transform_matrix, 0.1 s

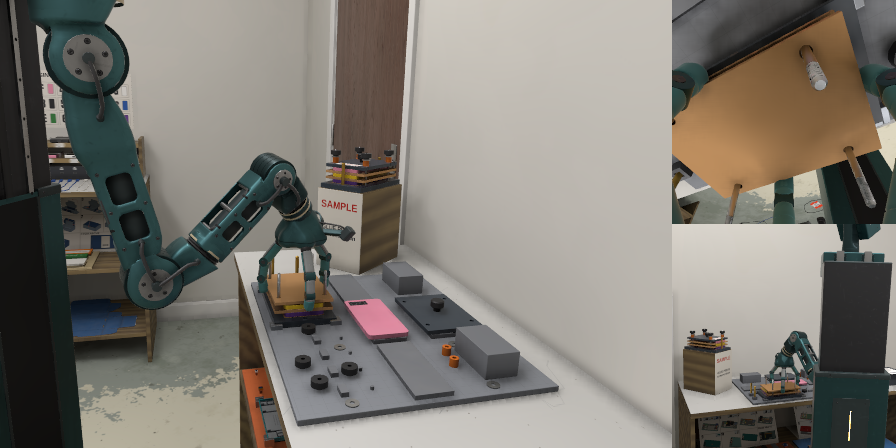R 342 231 53, 0 0 -100, -52 -85 0, 122, tips 0 -69 153, 58 33 154, -62 36 153. Base. Camera 567 -718 425, -16 96 -24, 98 17 3
matrix: 0.851 -0.525 -0.001 0.342 -0.525 -0.851 -0.003 0.231 0.001 0.003 -1.000 0.053; gripper: 0.122; thumb: 0.000 -0.069 0.153; index: 0.058 0.033 0.154; middle: -0.062 0.036 0.153
base: 0.000 0.000 0.000

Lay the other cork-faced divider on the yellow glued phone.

matrix: 0.851 -0.525 0.000 0.343 -0.525 -0.851 -0.001 0.232 0.000 0.001 -1.000 0.052; gripper: 0.108; thumb: -0.001 -0.068 0.153; index: 0.057 0.033 0.154; middle: -0.059 0.033 0.153
